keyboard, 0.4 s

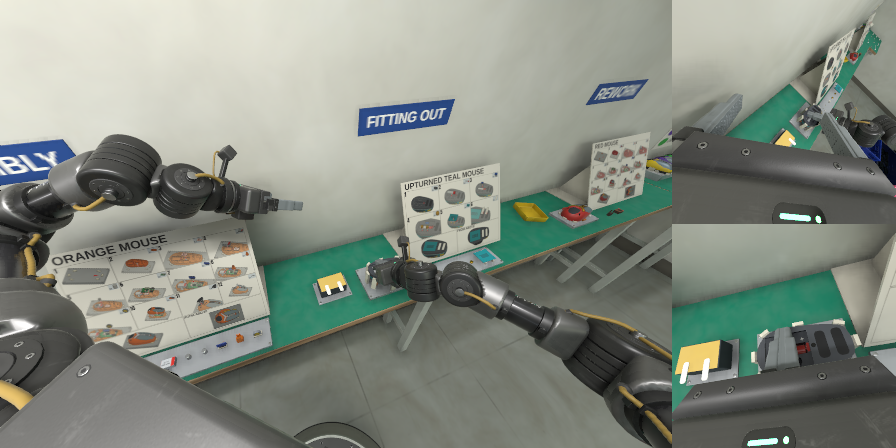R 139 568 452, -28 61 74, 93 0 36, 0. L -134 321 448, 62 52 60, 77 -21 -61, 110. Base. Camera 642, 0 66 75, 100 0 0

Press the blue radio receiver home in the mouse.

R> r21 w1
